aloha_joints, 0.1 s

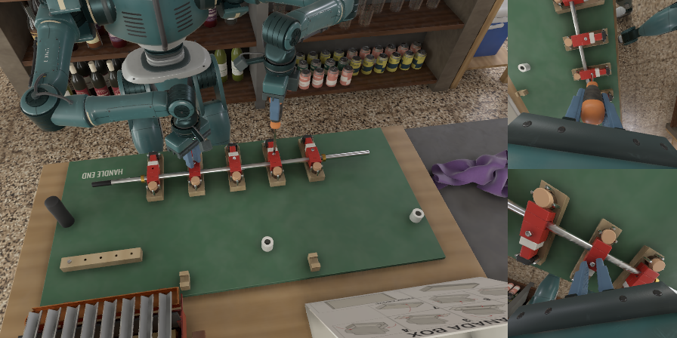R joints 75 15 -85 95 -104 93 45, 421 1 891, 0 -1 -100, 56 -83 0, 16. L joints 95 49 -81 103 -84 102 -66, 452 219 1044, 0 0 -100, -85 52 0, 29. Torso joints 391. Base. Camera 1068 -27 1655, -59 18 -79, 29 96 0
[1.659, 0.849, -1.414, 1.799, -1.463, 1.773, -1.154, 0.26, 1.314, 0.256, -1.479, 1.654, -1.816, 1.622, 0.786, 0.14, 0.391, 0.000, 0.000, 0.000]

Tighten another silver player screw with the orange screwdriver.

[1.663, 0.845, -1.419, 1.795, -1.463, 1.771, -0.612, 0.00, 1.344, 0.262, -1.518, 1.656, -1.792, 1.588, 0.260, 0.14, 0.391, 0.000, 0.000, 0.000]
